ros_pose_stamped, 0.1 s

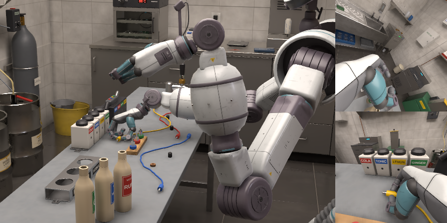R 932 -52 799, -9 56 -83, 98 17 1, 2, tips 25 40 132, 27 71 134, 9 54 89. L 477 661 1304, 90 -20 -39, -10 -96 27, 20, tips 24 -30 133, 25 -87 135, 9 -54 93. Base. Camera -229 1807 1586, 42 -86 -28, -89 -45 1
right_pose: {position: {x: 0.9318, y: -0.0520, z: 0.7992}, orientation: {x: -0.613, y: -0.733, z: -0.192, w: 0.223}}
right_gripper: {position: 0.0024}
right_thumb: {thumb_x: 0.0247, thumb_y: 0.0399, thumb_z: 0.1322}
right_index: {index_x: 0.0272, index_y: 0.0710, index_z: 0.1343}
right_middle: {middle_x: 0.0085, middle_y: 0.0544, middle_z: 0.0892}
left_pose: {position: {x: 0.4774, y: 0.6610, z: 1.3037}, orientation: {x: 0.834, y: 0.033, z: 0.531, w: 0.143}}
left_gripper: {position: 0.0201}
left_thumb: {thumb_x: 0.0240, thumb_y: -0.0300, thumb_z: 0.1333}
left_index: {index_x: 0.0252, index_y: -0.0866, index_z: 0.1352}
left_middle: {middle_x: 0.0086, middle_y: -0.0544, middle_z: 0.0928}
base: {forward: 0.0000, left: 0.0000, turn_left: 0.000}

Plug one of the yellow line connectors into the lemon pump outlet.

right_pose: {position: {x: 0.9319, y: -0.0520, z: 0.8011}, orientation: {x: -0.613, y: -0.733, z: -0.193, w: 0.223}}
right_gripper: {position: 0.0000}
right_thumb: {thumb_x: 0.0257, thumb_y: 0.0529, thumb_z: 0.1272}
right_index: {index_x: 0.0297, index_y: 0.0580, index_z: 0.1283}
right_middle: {middle_x: 0.0086, middle_y: 0.0544, middle_z: 0.0854}
left_pose: {position: {x: 0.4776, y: 0.6610, z: 1.3038}, orientation: {x: 0.834, y: 0.033, z: 0.531, w: 0.143}}
left_gripper: {position: 0.0200}
left_thumb: {thumb_x: 0.0239, thumb_y: -0.0299, thumb_z: 0.1333}
left_index: {index_x: 0.0252, index_y: -0.0868, index_z: 0.1353}
left_middle: {middle_x: 0.0081, middle_y: -0.0541, middle_z: 0.0936}
base: {forward: 0.0000, left: -0.0002, turn_left: 0.000}
